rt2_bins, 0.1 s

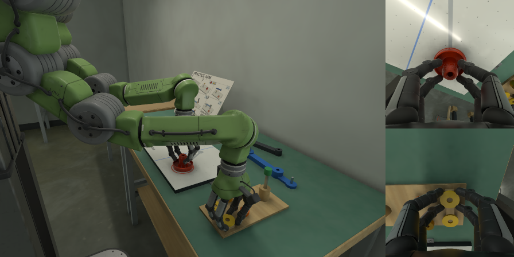R 406 -400 25, 0 0 -100, -100 0 0, 22, tips 18 -19 147, 18 19 147, -18 19 147, -18 -19 147. L 420 -107 57, -5 -6 -100, 50 -87 2, 29, tips 18 22 147, 18 -22 147, -18 -22 147, -18 22 147. Base. Camera 103 -745 461, 45 81 -38, 88 -48 2

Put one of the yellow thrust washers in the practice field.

0 128 128 128 128 128 128 249 128 129 127 128 126 127 128 125 127 128 130 127 128 128 128 128 128 128 197 128 128 128 128 128 128 128 128 128 128 128 128 128 128 128
